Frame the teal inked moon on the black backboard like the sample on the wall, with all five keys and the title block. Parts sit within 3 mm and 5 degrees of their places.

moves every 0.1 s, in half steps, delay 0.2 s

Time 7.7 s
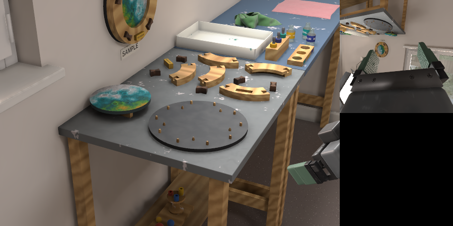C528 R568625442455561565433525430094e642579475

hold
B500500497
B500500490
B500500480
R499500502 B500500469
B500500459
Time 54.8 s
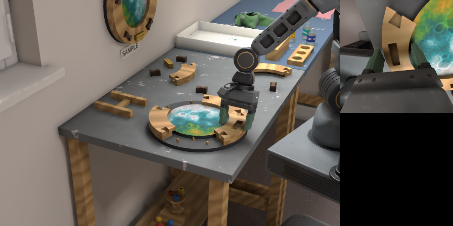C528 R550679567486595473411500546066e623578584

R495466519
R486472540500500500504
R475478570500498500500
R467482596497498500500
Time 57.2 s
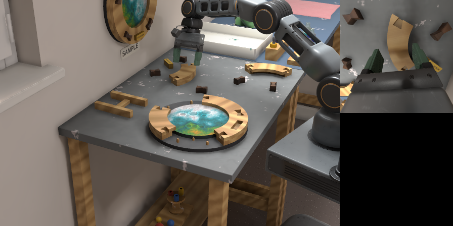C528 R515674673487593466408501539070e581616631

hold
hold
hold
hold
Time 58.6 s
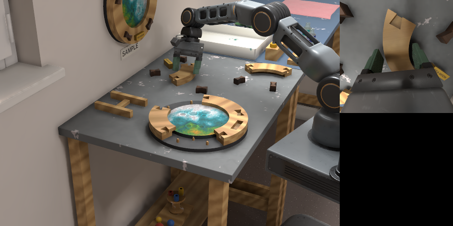C528 R515682673486593467408501539070e580617632

hold
hold
hold
hold
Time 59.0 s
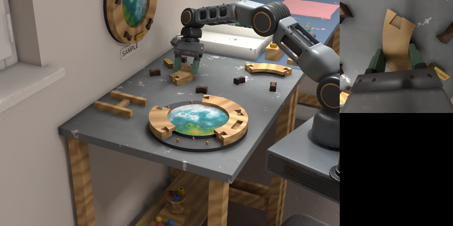C528 R515682673486593467408501540057e580617632

hold
R500486500
R500470497
R501452483500504500500
R501446463500512500500
R501448434500520500500
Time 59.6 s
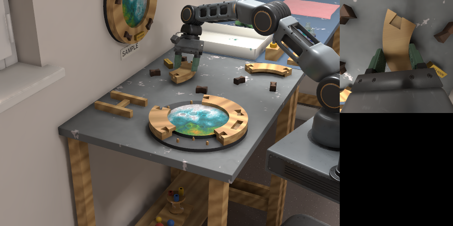C528 R515675671486593467409501541057e581615630

R499458410500528500500
R502468394500532500500
R503476390500534500500
R503482390500534500500
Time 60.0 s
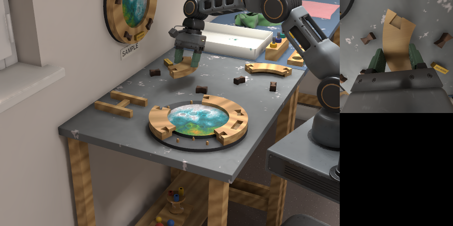C528 R515668655480593470418501557057e588599618

R503488390500534500500
R503490390500534500500
R503494390498534499500
R503496390498534499500
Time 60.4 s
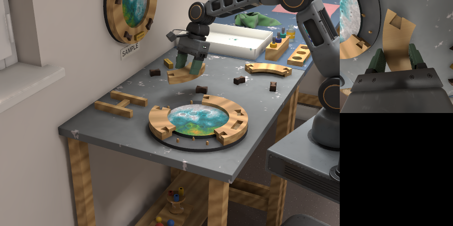C528 R515665632473594477434500575057e596588603

R503498390500534500500
R503498390500534500500
R502500392499534502500
R502500392497534500500
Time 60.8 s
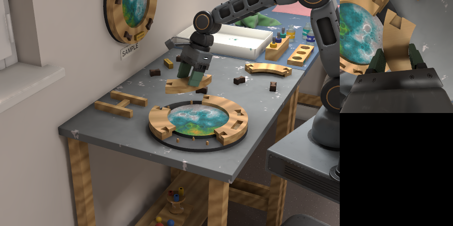C528 R515665606469594486458500591057e604583592

R503500390498534499500
R503502390500534500500
R503504390500536500500
R504504388497536500500
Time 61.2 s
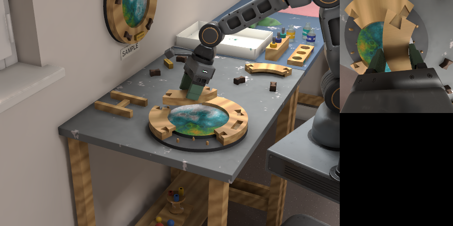C528 R516666584466594494481499598057e609581585

R503504390497536500500
R503506393499534502500
R503508400500532500500
R502510423498526499500
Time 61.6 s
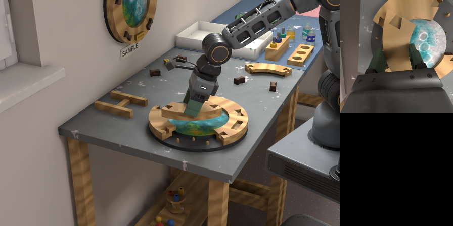C528 R516667564465594502502499600057e608581579

R503512448498518499500
R501516476
R501520493
R500516500
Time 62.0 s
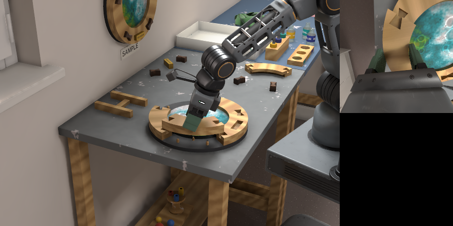C528 R516669552466594507516498599057e604583575

hold
R500500500
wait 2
R500508500
R500516500
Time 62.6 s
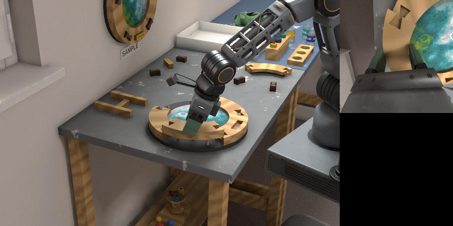C528 R516671552466594507516499599057e603583575

R500518503
R501512506
R502510504
R502510501
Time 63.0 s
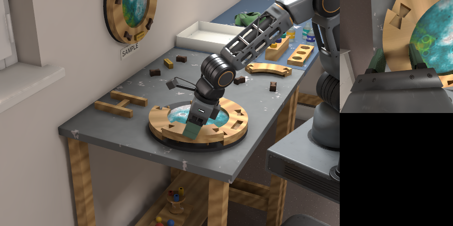C528 R516675552466594507516499599057e602584574

R502512501
R500514500
R500514500499502502500
R500514500
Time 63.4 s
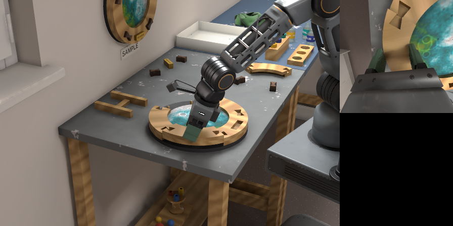C528 R517677553466594507516499599057e601584574

R500508500500500500500
R500504500
hold
hold
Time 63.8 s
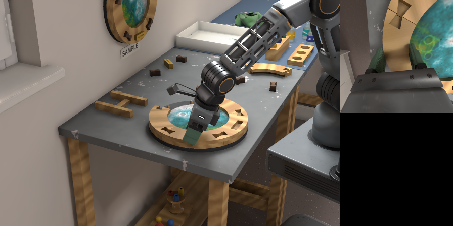C528 R517679553465594507516499599057e600585574

R500502500500500500510
R500500500
hold
hold
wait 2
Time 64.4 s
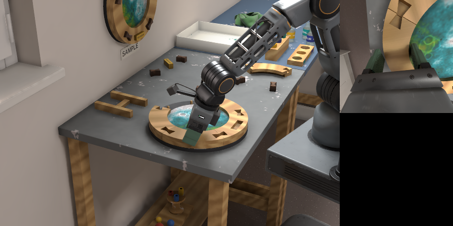C528 R517679553465594507516499599067e600585574

hold
R500484500
R500470503
R509466517
R521470537500500500504
R538474568
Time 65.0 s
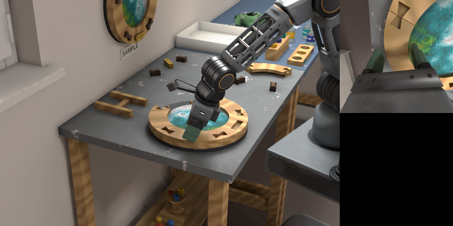C528 R518674555465594506516499599067e603583575

R551478591500502500500
R558484607
R560486611501502498500
R562490612501502498500
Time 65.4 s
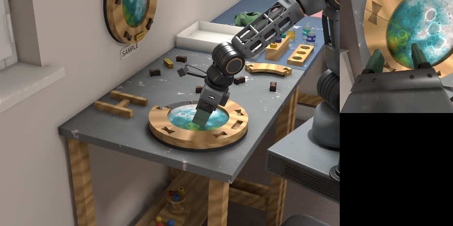C528 R528669573465593506517500599071e616579582

R563492614
R565496615501502498500
R563496614501504498500
R562498612
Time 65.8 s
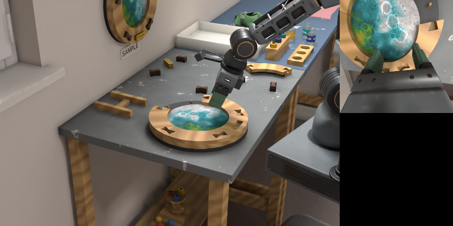C528 R540668594466594506518500598071e630578584

R562500615
R562500615501502498500
R562500615
R562500612501504498500
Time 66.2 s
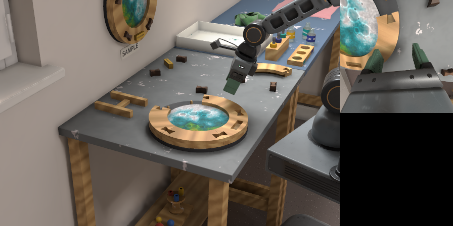C528 R553668617466594506519500598071e636579581

R562502615
R563504616
R563504616501502498500
R563504616
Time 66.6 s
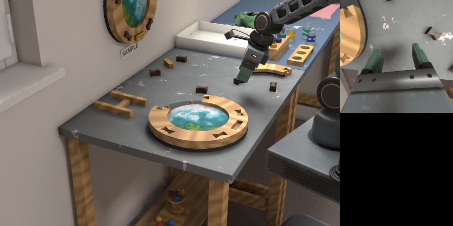C528 R565668639466594506521501598071e631578581

R562506615501502498500
R562508615
R563510614501504498500
R562512612
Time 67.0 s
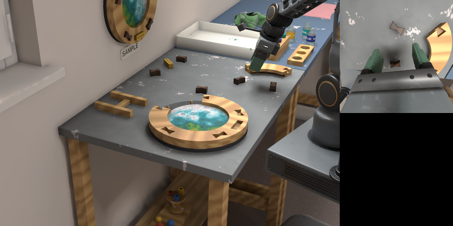C528 R578669662466594507522501598071e625579592

R558516604
R544518583501502498500
R531522558
R515524530
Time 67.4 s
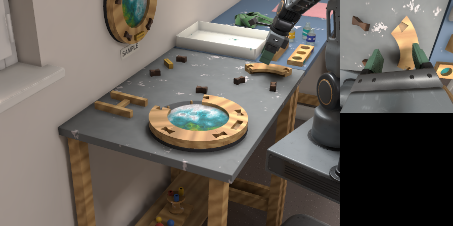C528 R590671683466594507523501597071e623582607

R504524511
R499516502
R500508500
hold
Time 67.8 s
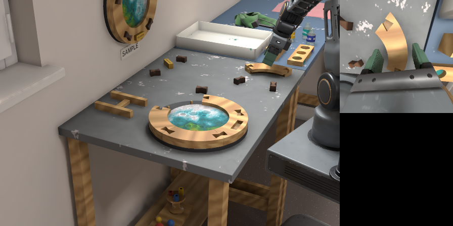C528 R592676686467594508524500597071e623584612

hold
hold
R498514499
R498526499
R500530500
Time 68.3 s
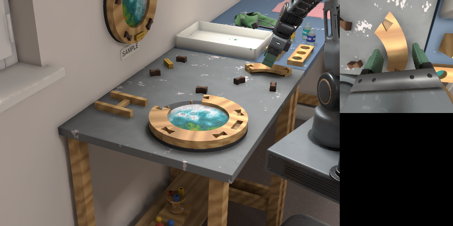C528 R592677686467594508524500597071e623584613

R502522501
R500512500
hold
hold
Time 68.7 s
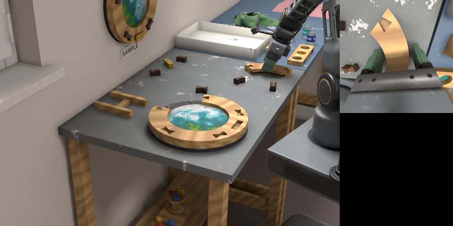C528 R592682686467594508524500597071e622585615

R500500500498500499474
hold
R500500500500500500500
hold
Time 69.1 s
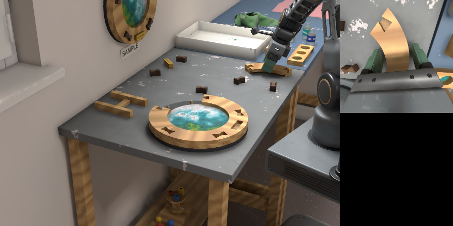C528 R592682686467594507524501597069e622585615

hold
hold
hold
hold
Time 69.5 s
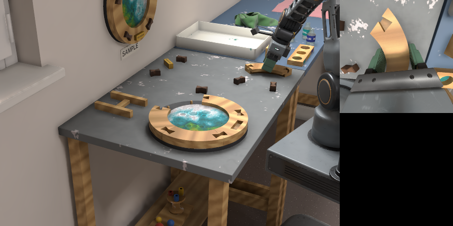C528 R592682686467594508524501597057e622585615

R500486500
R498470499
R486450486500496500500
R470442471500492500500
R444446448500486500500
R423456429500482500500
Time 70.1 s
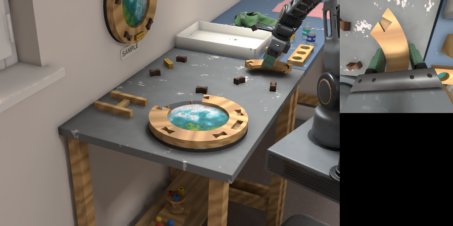C528 R589673684467594507521500598057e623583609

R410468417500478500500
R409478412499478502500
R406486413499476502500
R404492412499476502500
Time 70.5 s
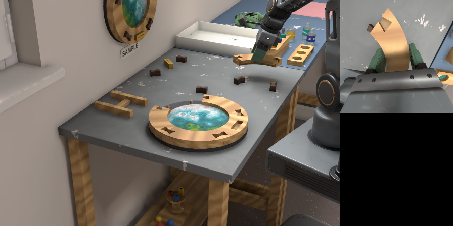C528 R574667670467594503509500600057e622580599

R406496413500476500500
R405498410500476500500
R406498413499478502500
R406500413499478502500
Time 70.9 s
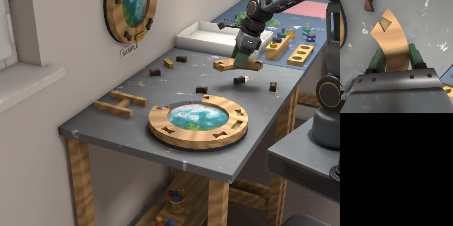C528 R552665650467594497490500600057e619580595

R406502413499476502500
R405504410500476500500
R406504413500478500500
R406506413499478502500
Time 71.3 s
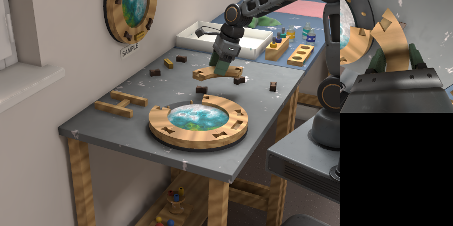C528 R533665632468594492474500597057e613581595

R407508414499478502500
R412508421499478502500
R432510438499484502500
R454514458499488502500
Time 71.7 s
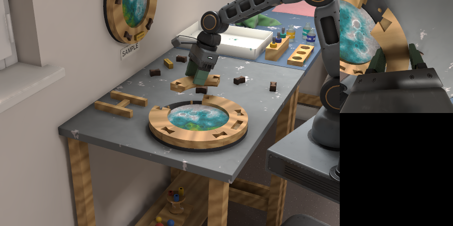C528 R514667615470594487460500592057e602584594

R476520479
R492522494500498500500
R499516502
hold
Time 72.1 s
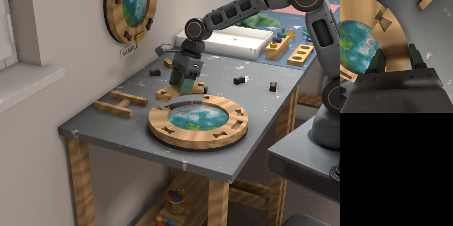C528 R508670609470594485455500589057e596586594

R500502500
hold
hold
hold
R502508501
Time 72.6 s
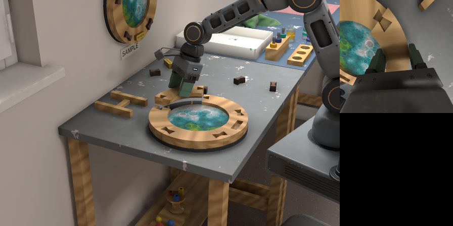C528 R508672609470594485455500589057e595586594

R501516498
R502518497
R502514497
R502510497
R500508500
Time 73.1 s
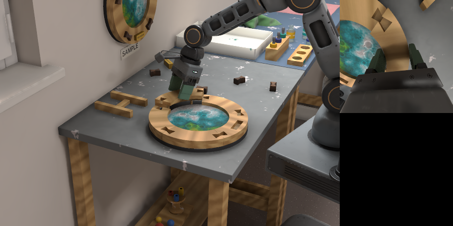C528 R508674609470594485455500589057e595587594

R500510500
R499514502
R500516500
R500516500
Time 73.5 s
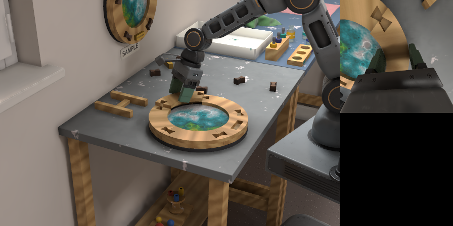C528 R508677608470594485455500589057e593587595

hold
hold
R500502500500500500510
R500500500
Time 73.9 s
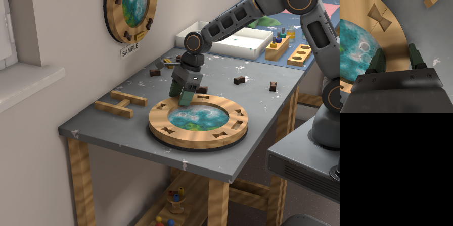C528 R508679608470594485455500589057e593588595

hold
hold
hold
hold
hold
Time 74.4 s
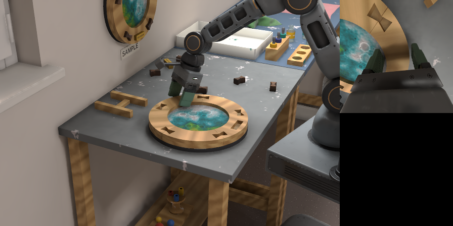C528 R508679608470594485455500589067e593588595

hold
R500484500
R500470503
R496466515
R491474531500502500469
R483480553499504502500
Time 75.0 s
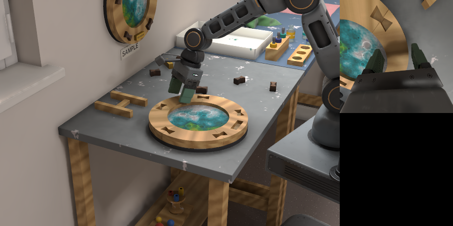C528 R508674609470594485455500589067e594587595

R479484572499506502500
R473488586499508502500
R473494589499508502500
R473496589500508503500
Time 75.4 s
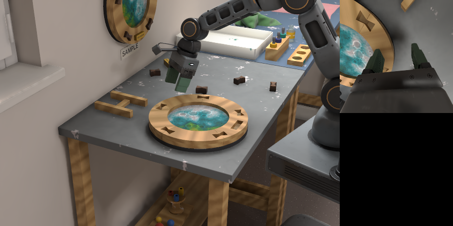C528 R504671623469594485459501591067e591590600

R472498590500508503500
R472498590500508503500
R474500591499508502500
R474500591500508503500
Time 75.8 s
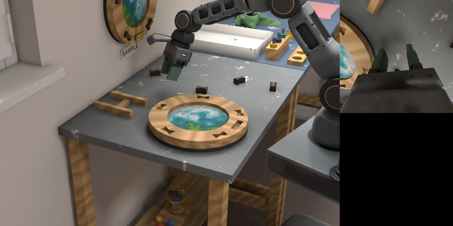C528 R498670644467593487464501593036e585597609

R472502590500508503500
R473502589500506503500
R473504589499506502500
R472508587499508502500
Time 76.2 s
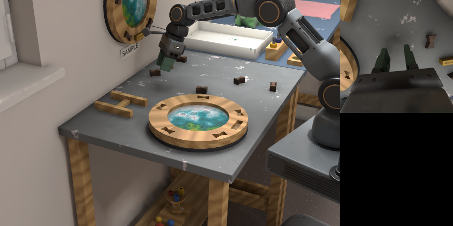C528 R493670660465593488468501595036e579607619

R474510581500508503500
R479512565500506503500
R485514544500504503500
R491518521
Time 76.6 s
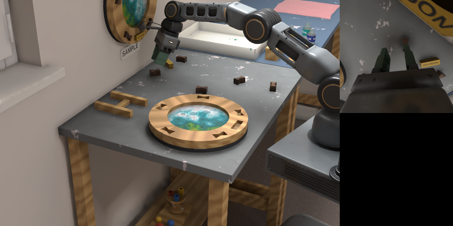C528 R488673677464592489473501596036e572626629

R497520508
R499514502
R500508500
hold
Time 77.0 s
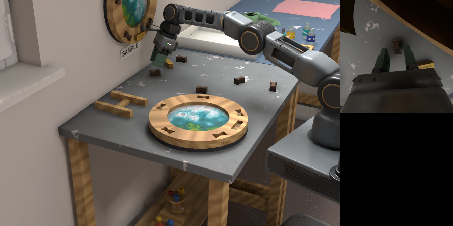C528 R487677680463592489474501597036e571632631

hold
hold
R500512500
R500526500
R500530500
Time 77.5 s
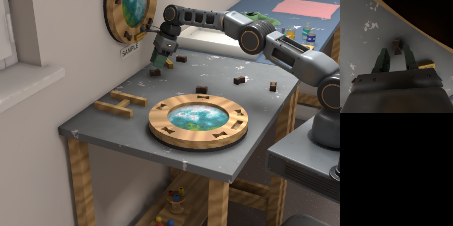C528 R487678680463592489474501597036e571632631

R500522500
R500512500
hold
hold
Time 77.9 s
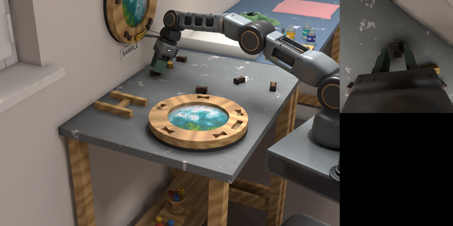C528 R487682680463592489474501597036e571632631

R500498500500500500464
hold
R500500500
hold
hold
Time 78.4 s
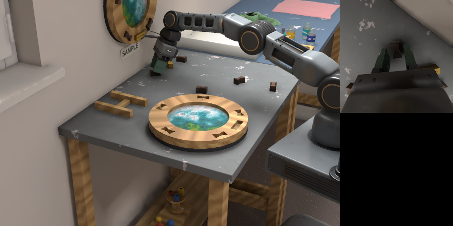C528 R487682680463592489474501597033e571632631

hold
hold
hold
hold
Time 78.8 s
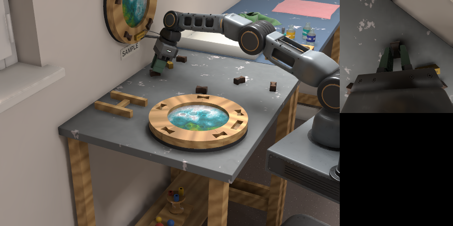C528 R487682680463592489474501597020e571632631

hold
R502486501
R501472498
R509458489500502500500
R515456474500504500500
R528456455500508500500
R538464439500512500500
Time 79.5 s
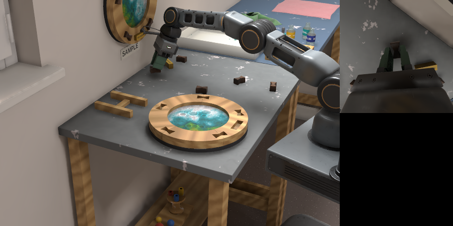C528 R488675677463592490475501597020e573625629

R546470429500512500500
R551474426500512500500
R548482426498514499500
R550484424500514497500
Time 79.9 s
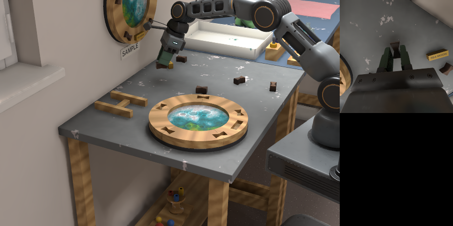C528 R497669664461592494484500599020e583603618

R548488426500514497500
R548488426498512499500
R548494426498512499500
R548498426500514500500
